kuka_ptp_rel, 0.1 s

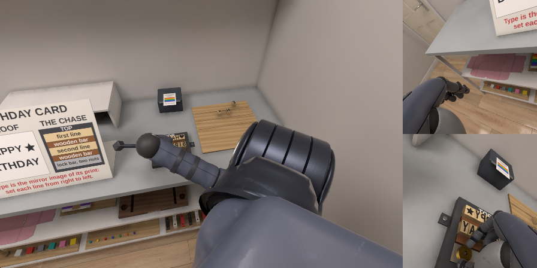R joints 0 20 -3 114 -14 -97 63, 448 -367 35, 0 1 -100, 49 -87 -1, 10, tips 16 30 125, 15 64 125, 7 45 64, -10 43 57, -22 41 51. L joints 57 46 -70 95 38 -62 54, 611 227 99, 0 0 -100, -100 0 0, 96, tips 15 12 123, 21 -106 124, 4 -106 125, -13 -107 122, -28 -104 102. Torso joints 795. Base. Head -60 48. Camera 89 -68 655, 33 -58 -75, -87 -50 0

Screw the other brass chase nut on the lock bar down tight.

R: PTP_REL {A1 0.06, A2 -0.03, A3 -0.06, A4 -0.03, A5 -0.06, A6 -0.04, A7 0.01}
R: GRIP(11.4)
R: SET_thumb({thumb_x -0.5, thumb_y -8.9, thumb_z 2.4})
R: SET_index({index_x -0.6, index_y 9.0, index_z 1.8})
L: PTP_REL {A1 -0.01, A2 0.01, A3 0.00, A4 -0.09, A5 0.05, A6 0.09, A7 -0.07}
